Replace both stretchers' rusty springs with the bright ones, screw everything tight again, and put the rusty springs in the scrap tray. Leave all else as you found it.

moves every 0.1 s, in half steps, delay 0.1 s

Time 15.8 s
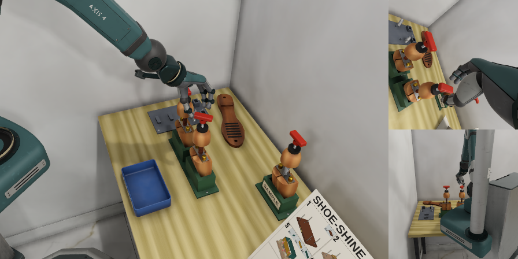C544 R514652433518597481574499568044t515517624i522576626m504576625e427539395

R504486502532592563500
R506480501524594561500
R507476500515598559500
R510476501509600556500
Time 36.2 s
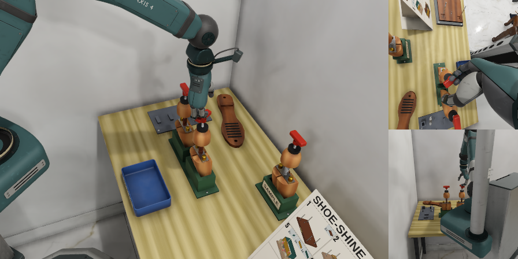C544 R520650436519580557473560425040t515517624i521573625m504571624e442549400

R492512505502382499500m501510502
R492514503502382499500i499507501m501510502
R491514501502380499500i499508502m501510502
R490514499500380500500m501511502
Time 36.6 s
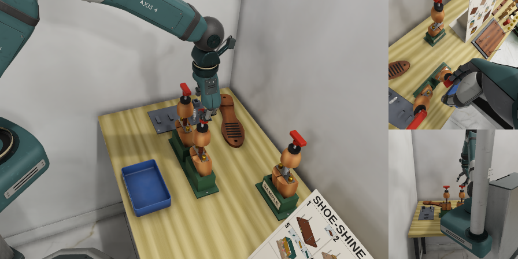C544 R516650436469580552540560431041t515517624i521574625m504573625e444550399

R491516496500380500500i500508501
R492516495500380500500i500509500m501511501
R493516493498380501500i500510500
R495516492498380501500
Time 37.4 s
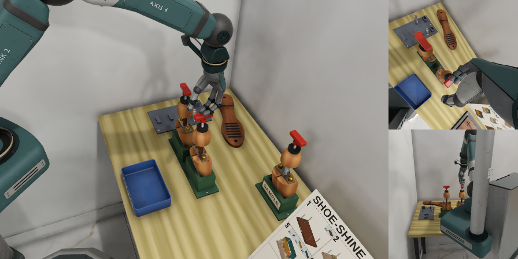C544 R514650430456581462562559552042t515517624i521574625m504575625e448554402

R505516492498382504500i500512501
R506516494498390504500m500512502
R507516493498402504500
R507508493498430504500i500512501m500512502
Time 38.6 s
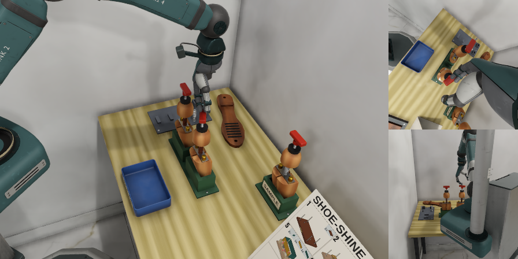C544 R518647427514580441481560578048t515517624i521580626m504580626e445553403

R500500500502502499500
R501502502503518493500i500499500
R502502503506540487500
R503504505513566480500
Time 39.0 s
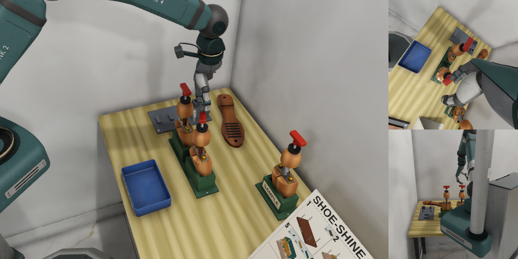C544 R518647428511580442491559580045t515517624i521577626m504577626e445552403

R504502507522586475500
R501502506529596475500
R500502504536600475500
R501502502543600475500
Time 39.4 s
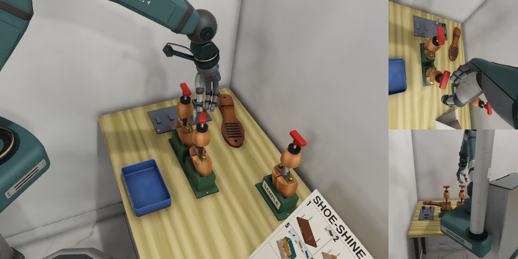C544 R518648429492589456551542575044t515517624i521576626m504577626e440547400

R500502500548598479500
R497506499554594481500
R497510499559588482500
R494518499554574485500
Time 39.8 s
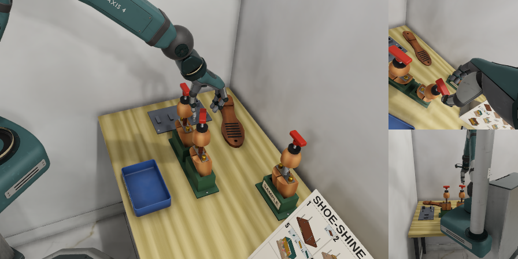C544 R518649431490599501595510529044t515517624i521576626m504577626e432542395

R496528498546556490500
R499538498527532495500
R500538500511512498500
R500524500
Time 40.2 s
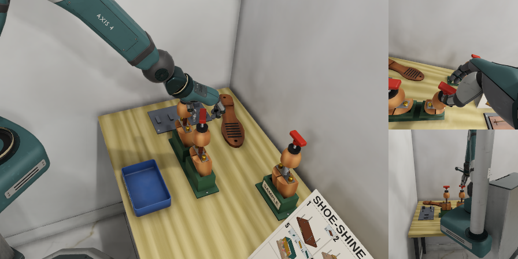C544 R518655432501595530600500496044t515517624i521576626m504577626e432541394

hold
hold
hold
Rt500505500i500494500m500493500
Rt500511500i500487500m500487500
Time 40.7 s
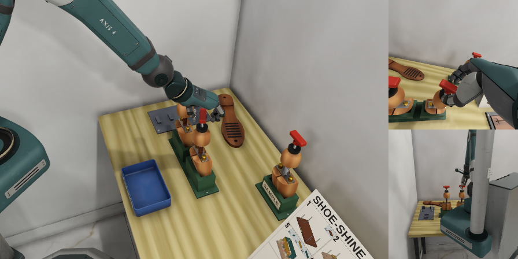C544 R518657432501595530600500496044t515517624i521576626m504577626e433542394

Rt500511500i500487500m500487500
Rt500511500i500489500
Rt500506500m500494499
hold
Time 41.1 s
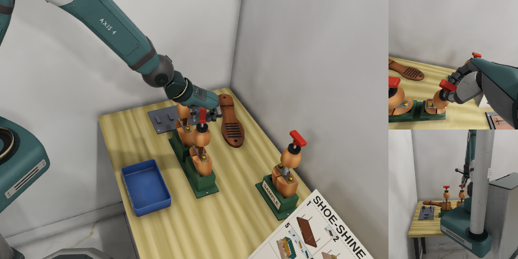C544 R518657432501595530600500496020t515528624i521563626m504564626e433542394

Rt500501499i500497499m500498499
Rt501505498i500495498m500498499
Rt501509497i500492497m500497499
Rt501510497
R500500500497498499500m500496499
R501498502490488499500t501510498
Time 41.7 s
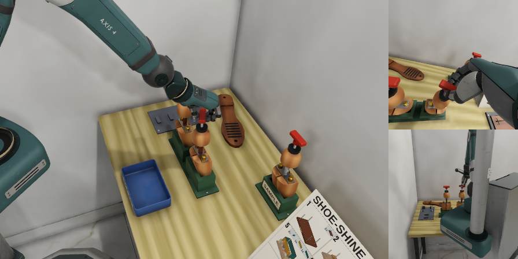C544 R518657432501595530600500496016t515530624i521560625m504561625e433542394

R500498504483478499500m500497499
R500498504477470498500
R499498506475464497500
R499500506474462495500
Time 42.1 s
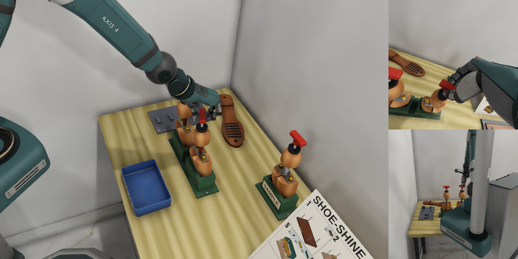C544 R518657432499598519599499510016t516530624i521561625m504561625e434542395

R499500506472462494500
R498500504474462493500
R496500505476462492500
R496502505476464489500
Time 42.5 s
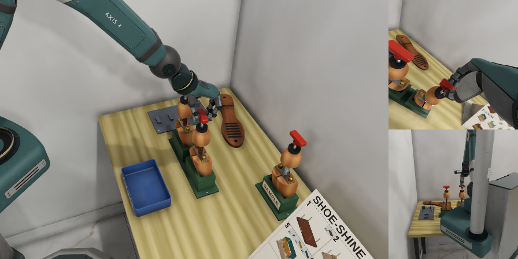C544 R518657432501600499593499538016t516530624i521561625m504561625e434543396

R496502505477464486500
R495502503480468487500
R497502502485476491500
R499498498497496499500
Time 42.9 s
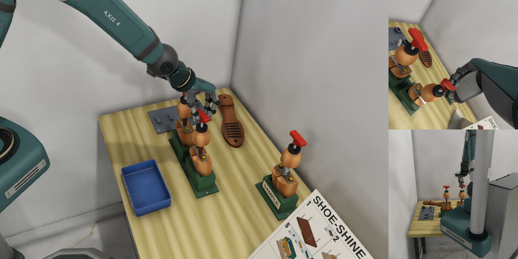C544 R518657433513598484580499561016t516530624i521560625m504561625e433542397

R502492496509514506500
R503484498509516506500
R502480499505508504500
hold
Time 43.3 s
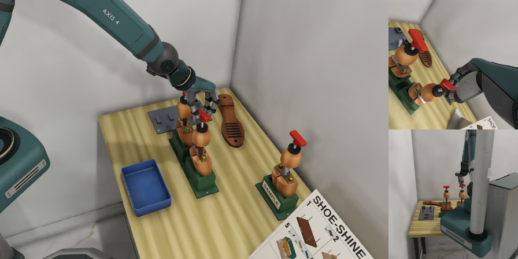C544 R518656433510598486581500558016t516530624i522560625m504561625e432542396

R500496500500502500500
hold
Rt500510497
R499496498500500500500
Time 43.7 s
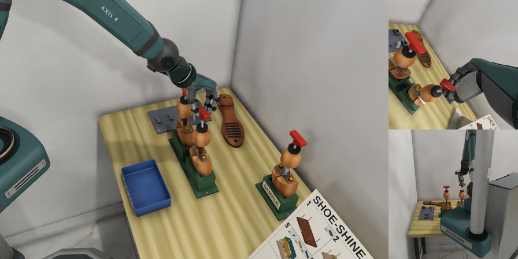C544 R518654433509599486582500557016t516530624i522560625m504561625e431541396

R501484497
R499474494500502500500
R493486481500504500500
R489510464501508502500
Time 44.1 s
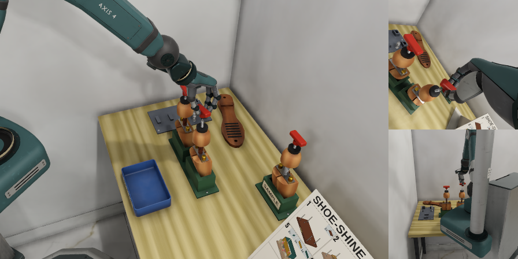C544 R518651432509599486582500557016t515530624i521560625m504561625e429540395

R486542447501512502500
R483566435503516501500
R481586432503516501500
R482600433501516502500
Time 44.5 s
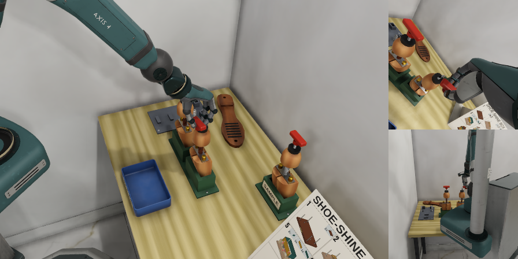C544 R514659422508599487587500549016t515530624i521560625m504561625e431541393

R487608437501516502500
R489610441503516501500
R490610443503516501500
R489610441502516499500
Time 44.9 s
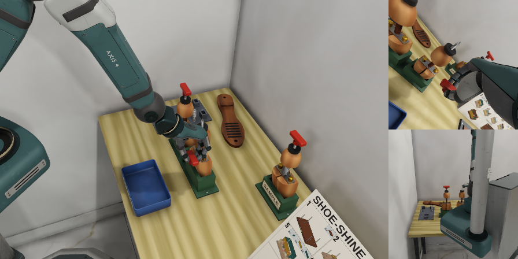C544 R511681409505599488592500539016t515530624i521560625m504561625e445549392

R490610443502516499500
R489610445503516501500
R492606449501514502500
R492596453500512500500
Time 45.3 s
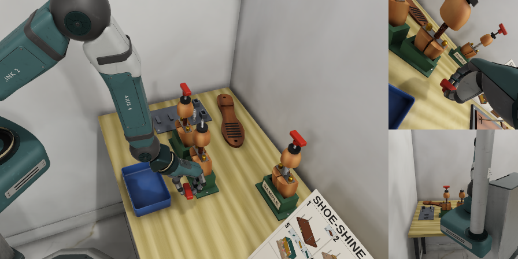C544 R509705397503599489596500527016t515530624i521560625m504561625e462566389

R493578466502510499500
R497560483
R499542494
R499528498
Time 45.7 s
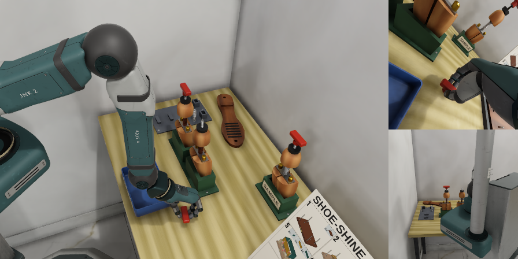C544 R508723390502599490598500520016t515530624i521560625m504561625e472582386

R499512498500500500500
R499504498
R500500500
hold
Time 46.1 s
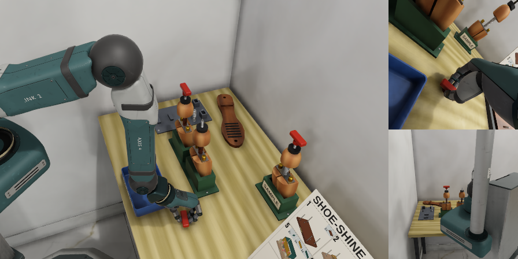C544 R507726390502599490598500520016t515530624i521560625m504561625e473586385

Rt501508498i499495499m500498499
Rt500503500i500498500m500499500
Rt500499500i500501500m500501500
Rt500497500i500503500m500503500
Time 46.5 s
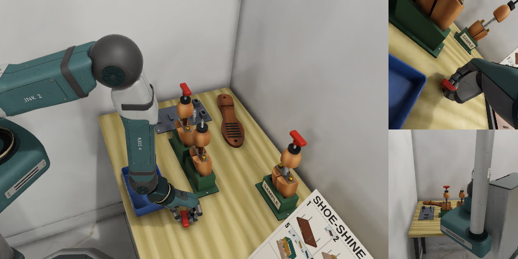C544 R508726390502599490598500520016t515530624i521561626m504561625e473586386

Rt500495500i500505500m500505500
Rt500486500i500515500m500515500
Rt500490500i500513500m500513500
Rm500509500
